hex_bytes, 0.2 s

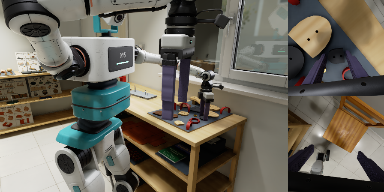R 82 154 455, 0 100 0, -41 0 -91, 128. L 374 452 1111, 0 100 0, 8 0 -100, 56. Base. Camera 472, 0 28 96, 100 -1 0

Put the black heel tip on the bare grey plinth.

8008008008008008000008047FC7FF800800800BCC800800800
